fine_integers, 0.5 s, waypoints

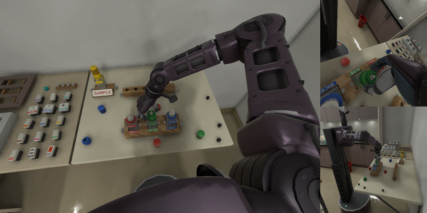R 404 -78 144, 4 -21 -98, -18 96 -21, 44, tips 13 11 105, 20 68 106, 5 67 105, -8 34 55, -18 33 50. Base. Head -19 58. Camera 117 -25 660, 51 -17 -84, -32 -95 0
40438,-7799,14415,-2873,30897,-3270,4363,1255,1098,10461,1972,6751,10566,536,6692,10541,-801,3400,5533,-1767,3266,4993,0,0,0,-3248,10044

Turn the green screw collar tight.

40352,-7766,14432,-18084,24024,-2490,4358,1256,1071,10458,1968,6740,10566,538,6679,10540,-804,3407,5473,-1743,3254,4990,2,-2,1,-3229,10048
